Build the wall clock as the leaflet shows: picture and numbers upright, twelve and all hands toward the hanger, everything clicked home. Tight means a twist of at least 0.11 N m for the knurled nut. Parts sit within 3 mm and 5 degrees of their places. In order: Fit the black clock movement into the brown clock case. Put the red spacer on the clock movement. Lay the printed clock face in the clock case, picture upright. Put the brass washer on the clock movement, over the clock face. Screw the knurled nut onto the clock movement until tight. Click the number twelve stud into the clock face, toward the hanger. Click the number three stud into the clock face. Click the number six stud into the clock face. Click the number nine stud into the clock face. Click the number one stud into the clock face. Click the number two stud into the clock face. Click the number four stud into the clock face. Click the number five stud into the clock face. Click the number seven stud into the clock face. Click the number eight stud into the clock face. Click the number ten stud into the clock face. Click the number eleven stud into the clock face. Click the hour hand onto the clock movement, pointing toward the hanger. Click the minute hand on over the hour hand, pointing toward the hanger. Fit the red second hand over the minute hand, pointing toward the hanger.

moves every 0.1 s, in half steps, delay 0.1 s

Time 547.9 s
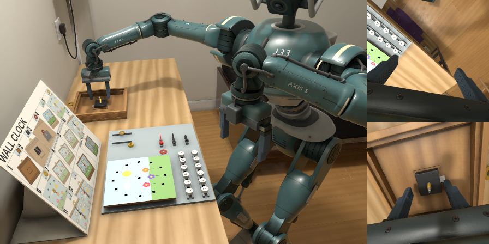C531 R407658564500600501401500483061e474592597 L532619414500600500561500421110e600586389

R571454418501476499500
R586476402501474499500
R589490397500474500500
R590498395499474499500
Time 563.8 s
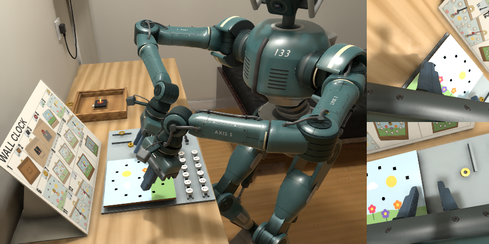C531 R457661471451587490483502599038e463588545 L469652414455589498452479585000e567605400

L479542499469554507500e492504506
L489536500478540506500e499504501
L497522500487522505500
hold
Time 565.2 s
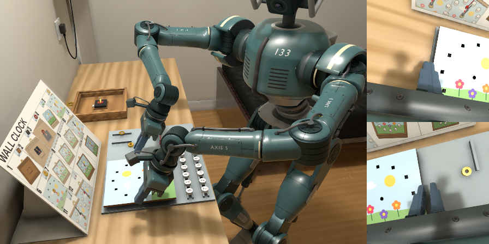C531 R457663471452587489483503599002e463589544 L465663415450587497487496599000e566607401

R500516500 L499512501
R500512500 L500510500
R500508500
L501504499
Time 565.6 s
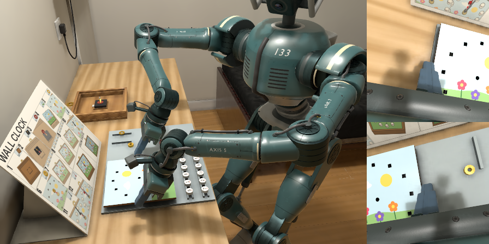C531 R457666471452587489483503599000e463591544 L465665415451587497487496599000e565608402

R500502500
hold
hold
hold
R500500494 L499500504
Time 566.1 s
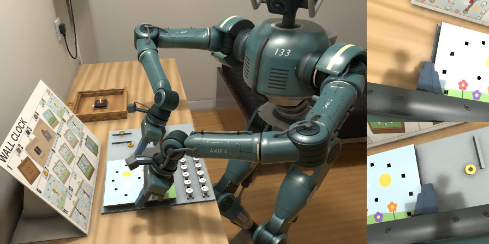C531 R457667471452587489483503599000e463591544 L465665415451587497487496599000e565608402

R501500490 L499500510
R501500490 L498500511
R501500493 L497500509
R501500490499500499500
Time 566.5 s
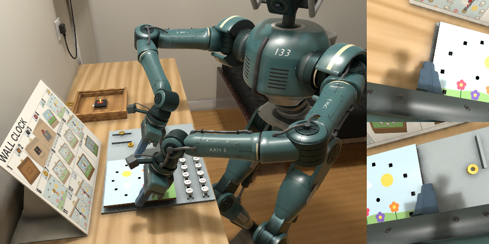C531 R457667470452587490484502599000e463591542 L465665416451587496487497599000e565608402

L498500511501502501500
L498500511
hold
hold
R503490491e501490499 L498490511
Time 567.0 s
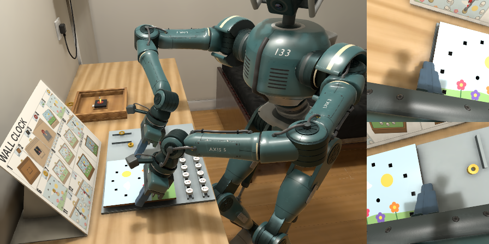C531 R457667469452587490484502599000e463591542 L465665415451587496487498599000e565608402

R503478491e501484501 L499478510
R504464487497496500500e503480500 L503464508503500500500
R506458481497492500500e503480500 L511458502503496500500
R509456470497488500500e504476496 L521458492504492501500
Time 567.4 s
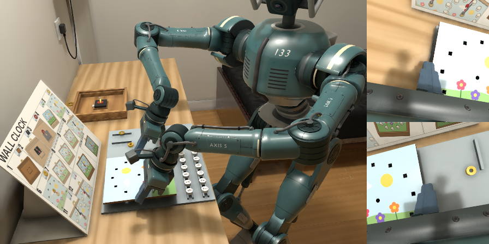C531 R457661468452587490482502598000e464588542 L466659415451587495485498599000e566605401

R513458460497484500500 L532462483503488503500
R516468454496482499500 L539470479501484501500
R514478453496480499500 L540478480503484500500
R514488453497480500500 L539490482504484501500
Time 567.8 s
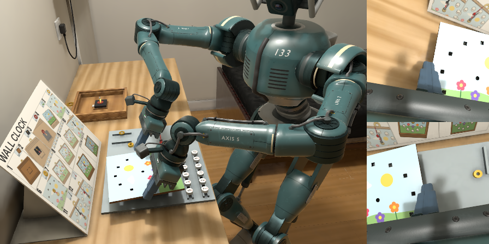C531 R459655461454587484471502596000e465585539 L474653409452587489474498596000e573602396

R515492451497482500500 L538496480504486501500e532490483
R518496451496482499500 L539498482503486500500
R515498451496480499500 L539498482503484500500
R515498451497480500500 L538500483503484500500
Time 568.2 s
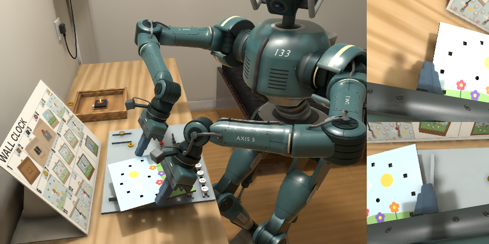C531 R461655453456587479460502592000e466586534 L483653403454587483462497593000e581600393

R517496450497480500500 L538500480501484501500
R520496450496480499500 L538498483503484503500
R520496453496480499500 L536498485504486501500
R517498461496486499500 L525498491503490500500
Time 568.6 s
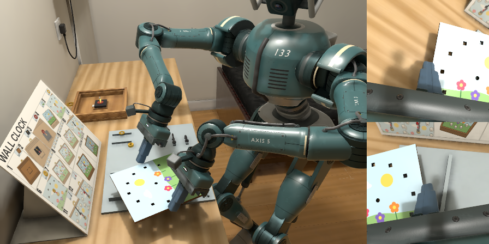C531 R464655444459587473448502586000e468587529 L491653397456587478451497587000e588600390

R512498473497490500500 L514500497501494501500
R509498484 L504498504
L499498507
R507498493497498497500
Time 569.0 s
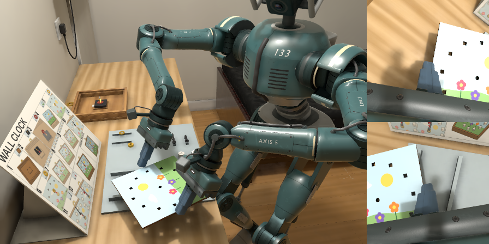C531 R465655442460587472445502584000e468587527 L494653395456587476448498585000e590600390

hold
hold
B499499499
B498496496
R505496494 B495491490
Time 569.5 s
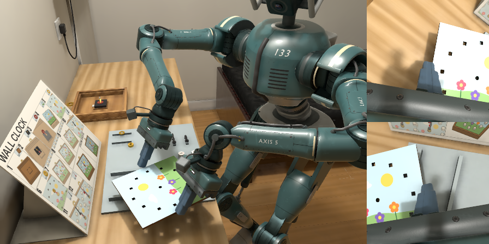C531 R465655442460587472446502584000e468587528 L494653396457587476448498585000e590600390

L495498511 B495489488
B496493492
B497495494
B495490490
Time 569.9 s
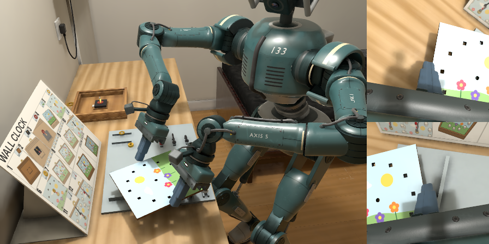C531 R462655449460587473448502585000e468587535 L490653402456587477450498587000e586600394

B492482481
B488475473
B485470468
B483468466
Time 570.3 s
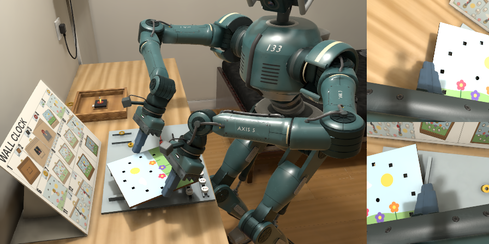C531 R456655465458587476453502588000e467587553 L481653417455587480456498590000e575600405

B484468466
B485470468
B487475473
B490481479
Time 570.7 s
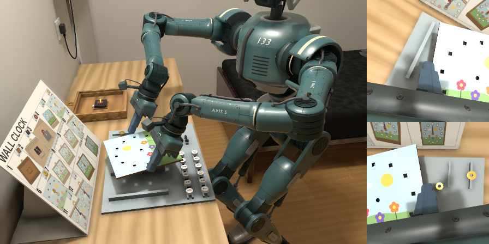C531 R449655493456587480462502592000e469587578 L469653442453587484464498593000e562600420

B495489487
R504498490 B498495494
B499495495
B497489489
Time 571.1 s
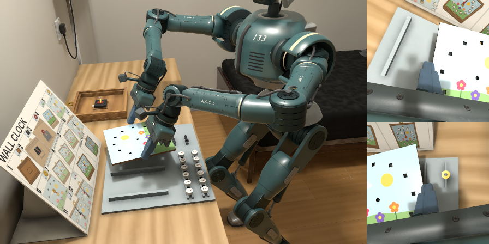C531 R447655502455587481465502594000e469587585 L466653450453587486468498595000e558600424

B495481480
B494474473
B493469469
B491466467
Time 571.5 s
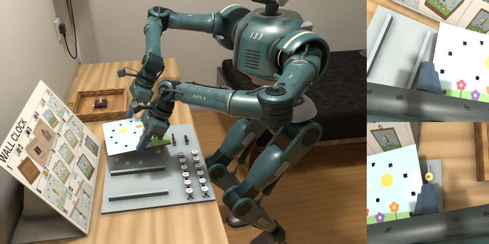C531 R443655518454587484471502596000e470587603 L458653466452587489474498596000e548600436

B491465465
B491467466
B492470469
B493474473
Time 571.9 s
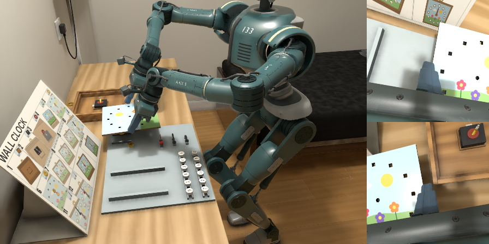C531 R438655547453587489480502598000e474587628 L448653493451587494483498599000e534600454

B495479479
B497486485
B499493493
hold
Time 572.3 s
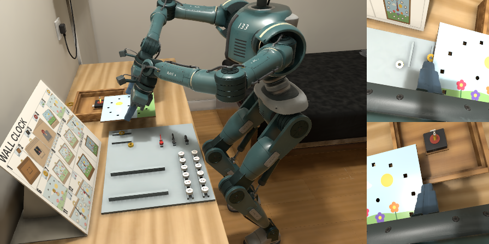C531 R436655563452587491486502599000e476587639 L444653509451587496489498599000e528600463

hold
hold
hold
R494498492 L490498510
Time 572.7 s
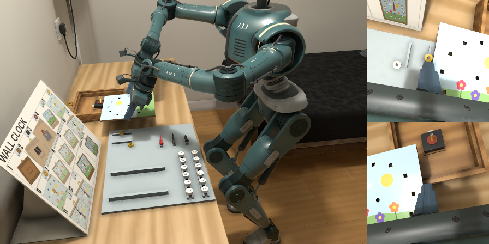C531 R436655563452587491486502599000e476587639 L444653509451587496489498599000e528600463

R483496489 L479498508
R464496486 L462498505
R450496483 L448498503
R443496482 L438498502
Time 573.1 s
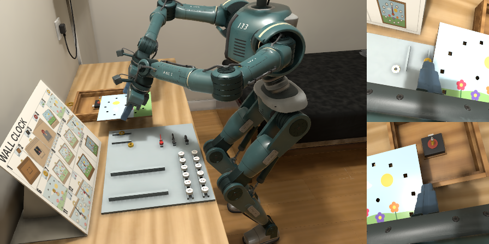C531 R431655562452587492486502599000e476588637 L438653508451587497489498599000e525601466

R440496482 L436498501
R440496482 L436496501
R443496482 L439498501
R457498484 L453498503
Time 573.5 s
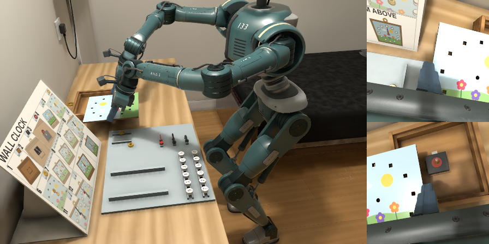C531 R418654560452588492486502599000e475592631 L425653506451587497489497599000e518602474

R476498488 L469496507
R491496489
hold
L499498510
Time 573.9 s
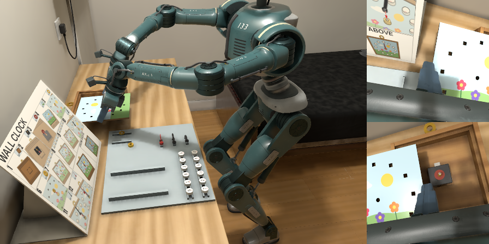C531 R413654560452587492486502599000e475593629 L420653506451587497489497599000e516602477

R503498491
L498498511
R500498500 L496498519
R497500509 L492500529
R490500526 L486500544
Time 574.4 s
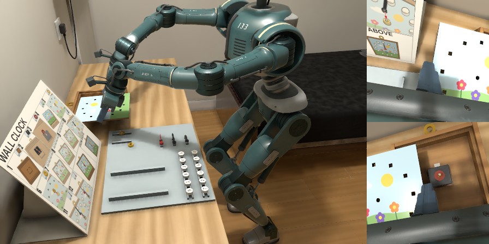C531 R412654560452587492486502599000e475593629 L420653506451587497489497599000e515602477

R483500539496498502500 L481500559501500501500
R480500547 L478500567
R482502549 L480500569
R480502547 L478500567e473496549
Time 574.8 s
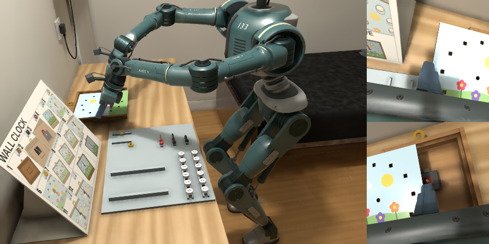C531 R408655571451587491486502599000e475593639 L416653516451587496488498599000e509603486

R480502547e503498538 L478502567503502503500e475496548
R482500549 L478500567
R482498549497496503500 L480500569
R482502549 L480502569
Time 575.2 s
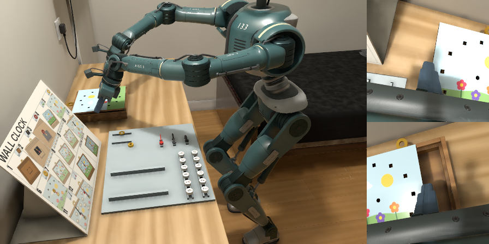C531 R404655582451587491486503599000e476593647 L411654528450587496488497599000e505602497

R482502546497498500500 L479500566
R487500532 L485500551
R492500517 L491500538
R497498503 L497500524503500503500
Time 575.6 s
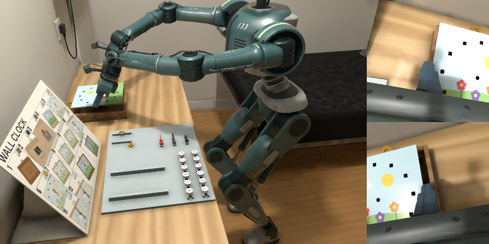C531 R400656592451587490485503599000e477594652 L408654538450587496488498599000e502603506

R501498496 L499498516
L500498511501502501500
hold
hold
R503502491497498503500 L500502511503502503500
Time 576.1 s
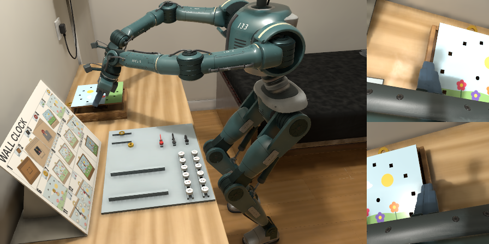C531 R400656593451587490485503599000e477594652 L407654539450586496488498599000e502603506

R503506491 L502506513502502504500
R503510491 L502512513
R501512490 L500514511
R501512490 L500512511
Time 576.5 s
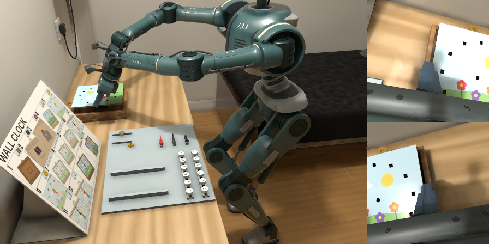C531 R400658593450586490485502599000e477595652 L408656539448585495488498599000e502604506

R503508491 L500508511
hold
R503500491 L500500511
hold
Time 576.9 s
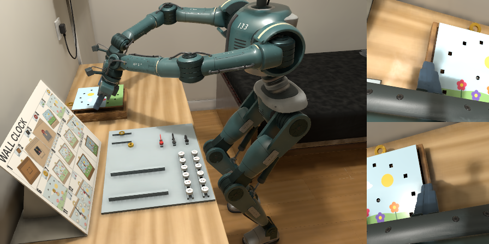C531 R400660593450586490485502599000e477596652 L408658539448585495488498599000e502605506

hold
R503500491496498502500 L500500511
R504502490 L500502511503500503500
R504504490 L500504511
R504506490 L502504510
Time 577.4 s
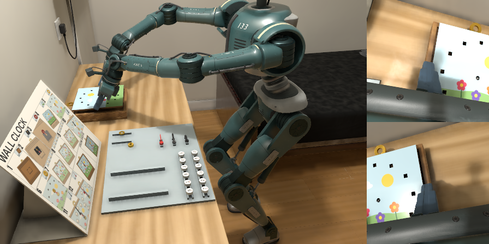C531 R400660593449585490485503599000e477596653 L408659539448585495487498599000e502605506

R503506491 L500504511
L500504511
R503500491
hold
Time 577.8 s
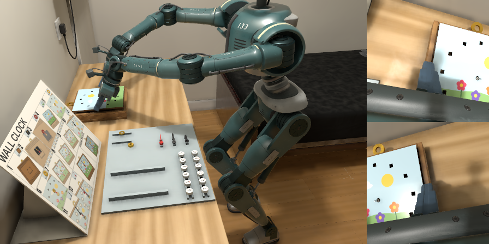C531 R400662593449586490485503599000e477597653 L408660539448585495487498599000e502606506

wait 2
R503500491 L500502511
R503502491 L500504511
R503506491 L500506511
R503506491499498501500 L500506511
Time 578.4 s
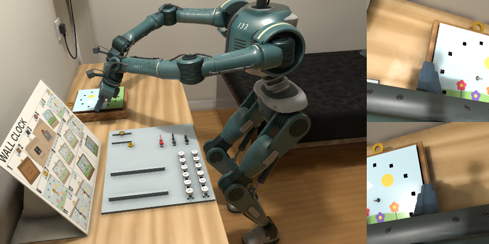C531 R400662593449586489485503599000e477597653 L408660539448585495487498599000e502606506

R503506491 L500506511
R501504490 L500506511
hold
hold
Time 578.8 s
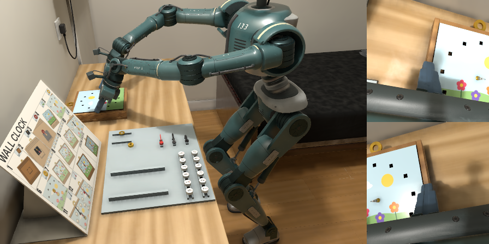C531 R400664593449585490485502599000e477598652 L408662539448585495487498599000e502607506

hold
R503498494 L500498508
R503498497 L500498506
R501498499 L502498504
R500498500 L501498501
L500498500
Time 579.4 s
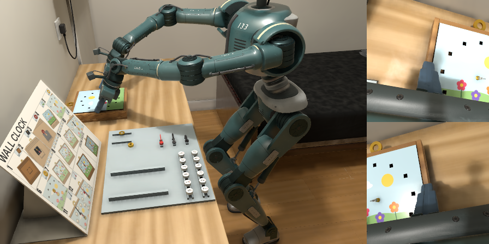C531 R400664593449585489484503599000e477598653 L408662539447585496487497599000e503607505

R500500503 L501498499
R500498503 L501498496
R502496504 L501496496
R500496503
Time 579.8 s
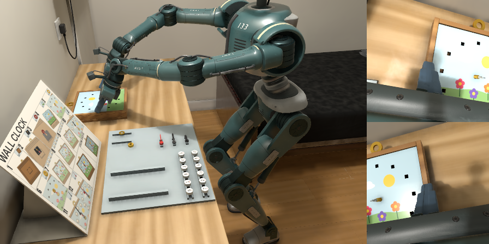C531 R400663593449585488484504599000e477598654 L408661538447585496488497599000e503607504

hold
hold
hold
hold
R500484500500498500500 L500482500
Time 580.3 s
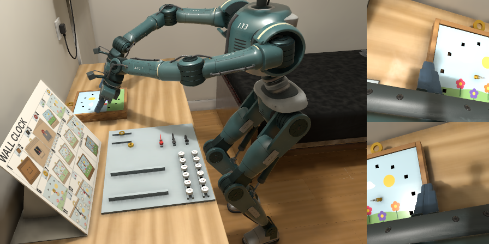C531 R400663594449585488484504599000e477597654 L408661538447585496488497599000e503607504

R503466503503494497500 L501462499500500497500
R518446519512476493500 L511434494500500492500
R534442540524454489500 L526420486501500484500e504450481
R552454565529440483500 L557414471502500480500
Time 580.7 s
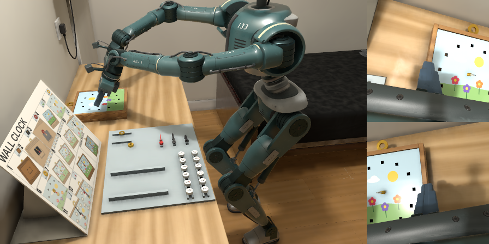C531 R404653598455588488467496594000e479592659 L411649537452588497488497599000e503600502

R565474583530434476500 L588424453502500477500
R574492594530434471500 L613450438502500477500
R577500594527436468500e529486554 L624476432502500477500e557478395
R574504591526440467500 L631494431502498474500e562488402
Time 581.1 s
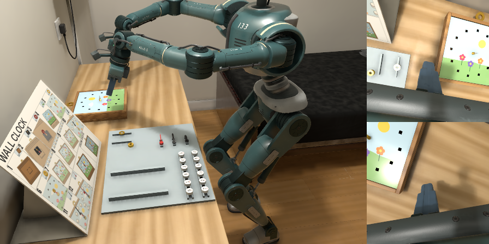C531 R418650616477597491427489567000e485589672 L432638526466594498488498599000e512593483

R568502583523446467500 L631502431502498474500e568494410
R552502565516460471500 L631504431502500474500e572500417
R537504546512472478500 L632504429502500474500e582500421
R518502525507486487500 L632502432502498474500
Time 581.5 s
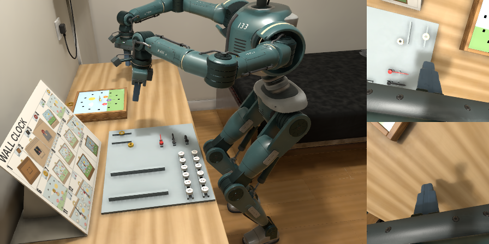C531 R429650629498600499409499541000e488588677 L459637511482598499487499599000e527592464

L629504432502498474500
R500500500 L615502438502500477500
L599504447502500480500
L570506464501500484500
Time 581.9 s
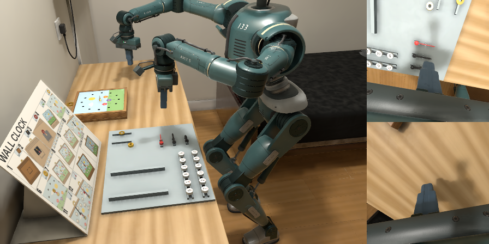C531 R430650630501600500408501539000e488588677 L483638498496600500487499599000e544593453

L543508477
L521508489500500494500
hold
hold
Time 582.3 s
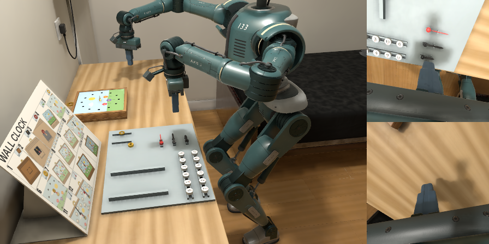C531 R430650630501600500408501539000e488588677 L489639495501600500487500599000e549594451

hold
L500500500
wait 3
B500501504
B501504515
B503509531
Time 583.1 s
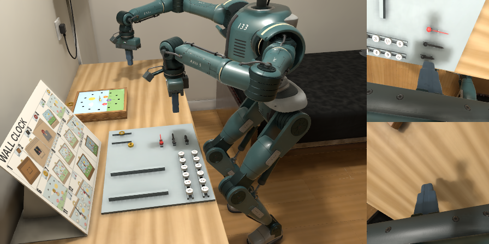C531 R430651630501600500408501539000e488588676 L490639495501600500486500599000e549594451

B504513546
B505516559
B505518567
B505519572
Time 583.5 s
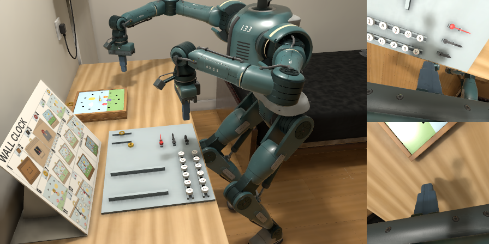C531 R424651602501600500403501525000e473588652 L503639477501600500472500596000e572594441

B505519571
B505518566
R500500500 B504515558
B503512546
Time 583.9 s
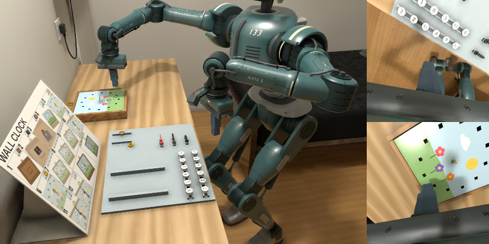C531 R423650562501600501400501505000e461588623 L525639456501600501453500588000e599594435

B502508532
B502504515
B502502510
B504504518
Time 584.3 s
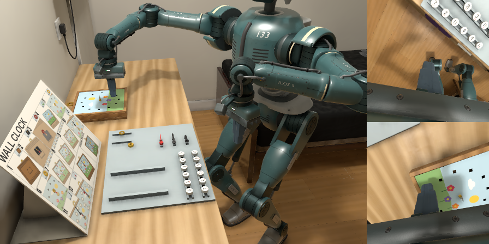C531 R425650547501600501400501497000e458588613 L536639449501600501446500584000e608594434

B506507536
B509511551
B511513562
B513515569
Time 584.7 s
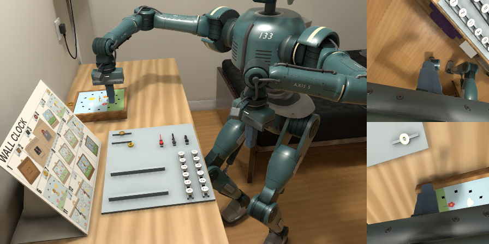C531 R428650525501600500401501486000e453588591 L549639441501600500437500578000e625594434

B513515572
B513515571
B511513564
B510511554
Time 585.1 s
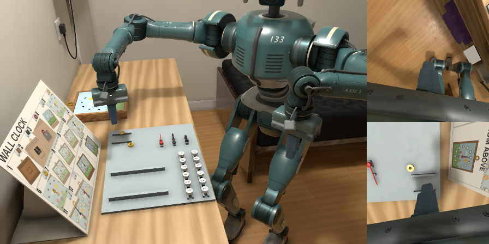C531 R439650486501600501406501466000e450588556 L575639429501600501422500563000e651594438

B507508541
B505505525
hold
hold
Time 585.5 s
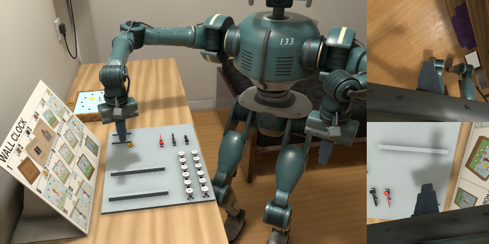C531 R448650468500600501410501456000e451588542 L589639425500600501416500555000e661594441

hold
hold
hold
R498500514500492500534
